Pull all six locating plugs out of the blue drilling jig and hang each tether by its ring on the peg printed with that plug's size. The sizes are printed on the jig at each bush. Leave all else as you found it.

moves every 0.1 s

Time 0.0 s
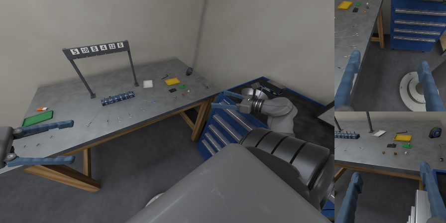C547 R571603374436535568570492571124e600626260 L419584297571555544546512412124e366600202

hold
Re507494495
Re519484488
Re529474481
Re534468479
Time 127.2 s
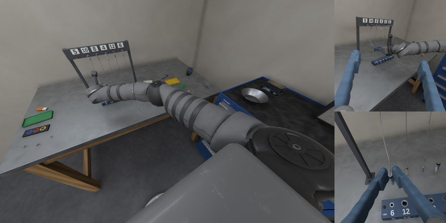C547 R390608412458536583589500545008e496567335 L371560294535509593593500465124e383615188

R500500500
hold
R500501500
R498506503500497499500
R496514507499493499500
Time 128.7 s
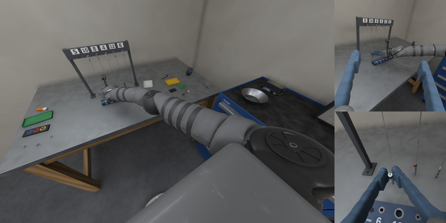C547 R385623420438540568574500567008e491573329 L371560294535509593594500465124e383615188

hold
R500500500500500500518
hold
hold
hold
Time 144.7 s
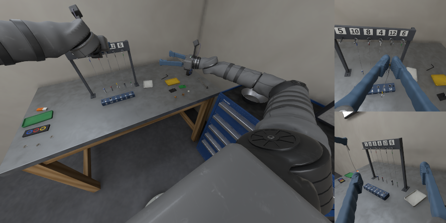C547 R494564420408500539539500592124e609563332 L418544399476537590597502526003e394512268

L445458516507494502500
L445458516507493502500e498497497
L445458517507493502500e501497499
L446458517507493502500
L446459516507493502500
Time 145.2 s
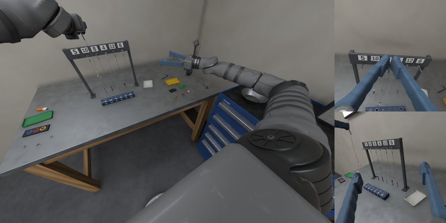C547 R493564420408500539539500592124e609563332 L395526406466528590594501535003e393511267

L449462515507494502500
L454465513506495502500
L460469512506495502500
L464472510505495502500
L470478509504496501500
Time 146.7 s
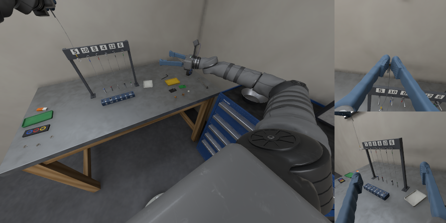C547 R494564420408500539539500592124e609563332 L371508413457517589590500544003e400515274

hold
hold
hold
hold
hold
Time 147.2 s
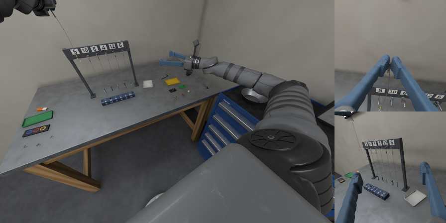C547 R494564420408500539539500592124e609563332 L371508413457517589590500544003e400515274

hold
hold
hold
hold
L501499500
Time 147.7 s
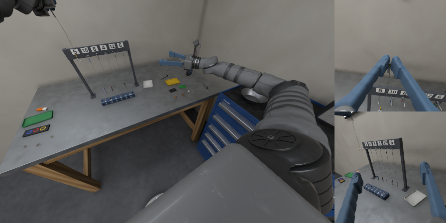C547 R494564420408500539539500592124e609563332 L371508413457517589590500544003e400515274

L502499501
L504499502
L504499502
L504500502
L504500502
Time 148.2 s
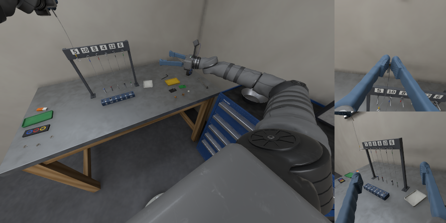C547 R493564420408500539539500592124e609563332 L372508414457517589590500544003e401515274

hold
L502500501
hold
L499500500
L498500499
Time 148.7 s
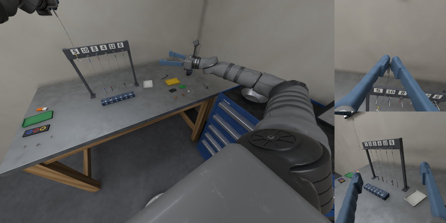C547 R494564420408500539539500592124e609563332 L373508414457517589590500544003e401515275

L497500498
L496500497
L494500498
L492500500502500501500
L489500504504501502500
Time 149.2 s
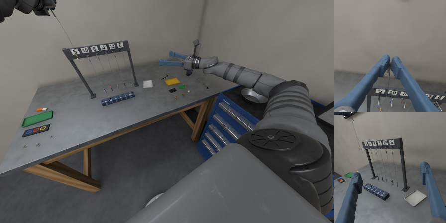C547 R494564420408500539539500592124e609563332 L371508413457516589590500544003e400515274

L485500510509503504500
L482499515514504506500
L481499520517505507500
L484500521517506507500
L491500520514505506500
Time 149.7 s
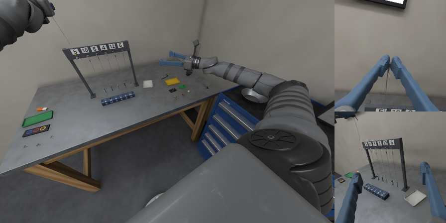C547 R500564418408500540540500592124e615563328 L371507419462498593593499538003e405525277

L498501517511504505500
L502501511
L502502506
hold
hold
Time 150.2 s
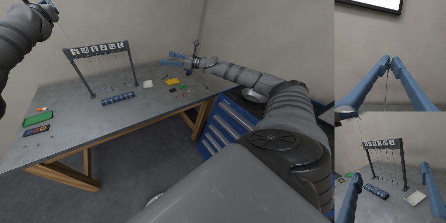C547 R500564418408500540540500592124e615563328 L370508423466487593594500534003e412532283

hold
hold
hold
hold
hold
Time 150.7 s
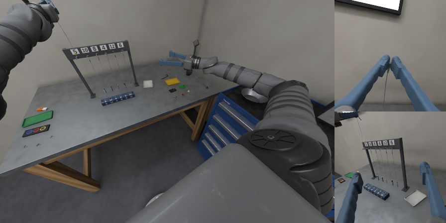C547 R494564420408500539539500592124e609563332 L364508424465487593594500535003e407532284

hold
hold
hold
hold
hold
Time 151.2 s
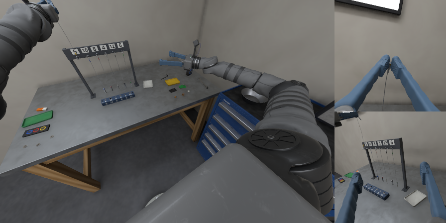C547 R493564420408500539539500592124e609563332 L364508424465487593594500535003e407532284

hold
hold
hold
hold
hold
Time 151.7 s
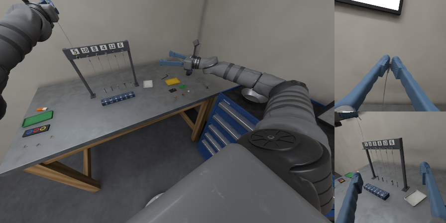C547 R493564420408500539539500592124e609563332 L364508424465487593594500535003e407532284

hold
hold
L500507497498503499500
L502512494495506499500
L502515488492508498500
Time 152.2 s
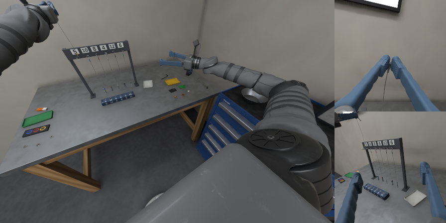C547 R493564420408500539539500592124e609563332 L364510423468490594595500532003e403531282

L504515485488509497500
L504514482486509497500e476461471
L502512481486507497500e486460475
L500509481487505497500
L500506482488504496500
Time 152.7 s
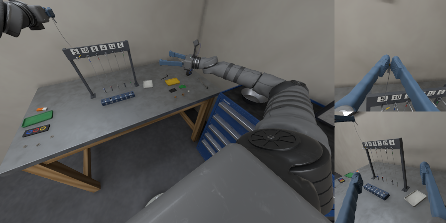C547 R493564420408500539539500592124e609563332 L365514416477508597597502523003e394519272

L503505481486505496500
L506508477483507496500
L511511471480510496500
L515516464479512497500
L519523459479512497500
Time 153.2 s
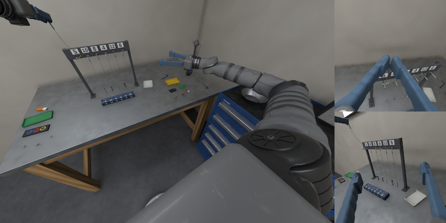C547 R494564420408500539539500592124e609563332 L368519405489533594599501512003e387514264

L522532455480511498500
L525540455483508498500
L526548459487503499500
L526554465491498499500
L525559472494495499500e497481479
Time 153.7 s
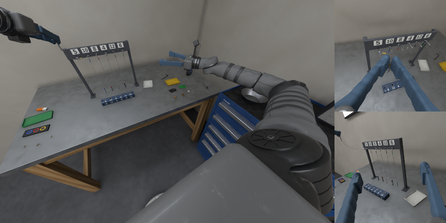C547 R500564418408500540540500592124e615563328 L384537387496550586600500505003e383509249

L522562478496492499500e504482488
L517565483497490499500e504493498
L513567489498489500500e502506508
L508567495499487500500
L504567502500486500500
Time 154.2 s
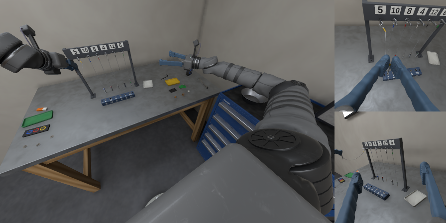C547 R500564418408500540540500592124e615563328 L390561382485553583598500518003e383507248

L499566508500485500500
L494565515500485500500e510535537
L489562522500485500500e515538540
L486559528501487500500e519542541
L483555533501489500500e521547540
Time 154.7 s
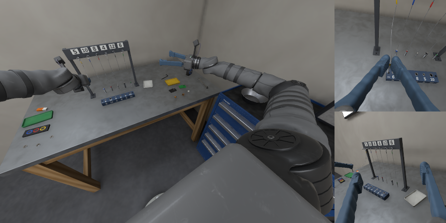C547 R493564420408500539539500592124e609563332 L380590391466553577592500540003e383522264

L480551537501492501500e522550537
L479545540501495501500e524552534
L481537537502498501500e524549529
L484527529502499501500
L489517520
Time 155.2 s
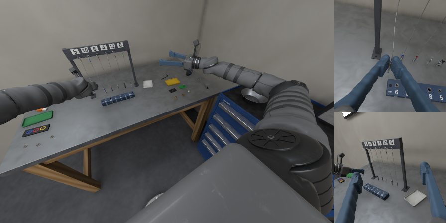C547 R494564420408500539539500592124e609563332 L373607405461552576589500546003e392542277

L494509511
hold
hold
hold
hold
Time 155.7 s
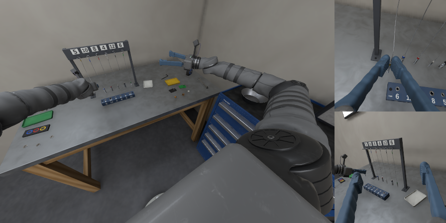C547 R494564420408500539539500592124e609563332 L372609407461552576589500546003e395546279

hold
L497507504501501501500
L495516510503501501500
L492528518506503502500
L490535523508504503500
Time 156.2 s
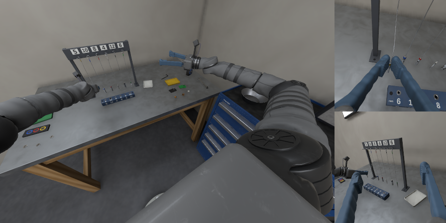C547 R500564418408500540540500592124e615563328 L377614410463548579590500543003e402552280

L489535521507504504500
L491529516506503503500
L495517510
hold
L499502502501500501500
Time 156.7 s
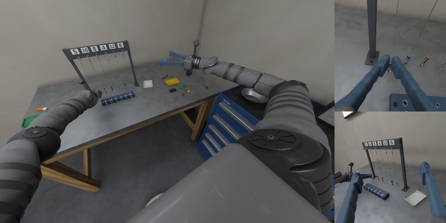C547 R500564418408500540540500592124e615563328 L374623415464542583592500540003e413570283

hold
hold
hold
hold
L500500500500500500520
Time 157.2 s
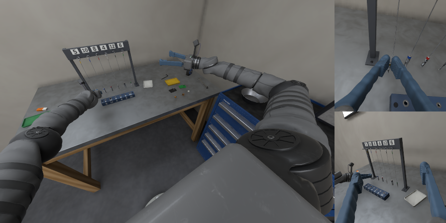C547 R494564420408500539539500592124e609563332 L367624416463542583591500541003e409570284

hold
hold
hold
hold
hold
